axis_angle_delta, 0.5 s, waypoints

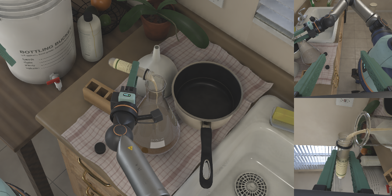R 558 -44 306, 83 53 -16, -13 -8 -99, 26. L 265 123 441, 8 -83 -56, -99 -12 4, 80. Camera 9 -544 1339, 41 34 -84, 66 -75 2

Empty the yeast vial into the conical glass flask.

right position: 0.0 -0.2 0.4; rotation: 0.79 0.61 0.00 6.6; gripper: 0.0
left position: 0.0 0.0 0.0
